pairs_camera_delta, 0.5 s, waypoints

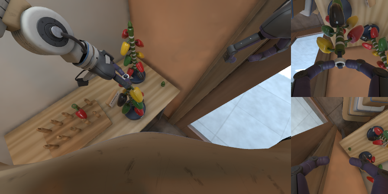R 264 -100 296, -1 31 95, -100 8 -4, 39, tips 0 -28 130, 0 27 131. L -70 -70 388, 43 15 89, -55 -73 39, 19, tips 0 20 130, 0 -16 131. Base. Camera 1437, 0 -45 -89

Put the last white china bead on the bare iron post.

R: position x=+0 y=+0 z=+0 rotation rx=-0.1 ry=+0.0 rz=-0.1 grip=+1 thumb thumb_x=+0 thumb_y=+0 thumb_z=+0 index index_x=+0 index_y=+1 index_z=+0 | L: position x=+0 y=+10 z=+21 grip=-15 thumb thumb_x=+0 thumb_y=-11 thumb_z=-5 index index_x=+0 index_y=+19 index_z=-11 | base forward=+0 left=+0 turn_left=+0.0
